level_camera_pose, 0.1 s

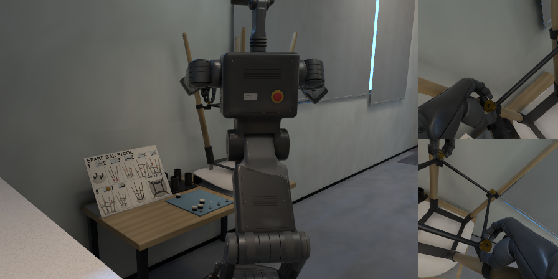R 347 220 2109, 4 100 -1, -49 2 87, 26, tips 14 28 125, 24 70 125, 7 68 125, -10 40 65, -21 39 59. L 3 218 2119, -3 100 0, 58 2 -81, 28, tips 15 -27 124, 24 -70 125, 7 -70 126, -9 -40 66, -21 -39 59. Base. Camera 1266, 0 21 98, 100 0 0
R587555777504600499451502587026t500500500i500500500m500500500r500500500l500500500 L501555780497600500558502419028t500500500i500500500m500500500r500500500l500500500 B500500500

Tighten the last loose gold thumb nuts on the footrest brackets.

R586555777503600500453502588018t502509497i500494499m499497499 L501555779497600500556502417018t501491497i499505499m499505498r499500499l500500499
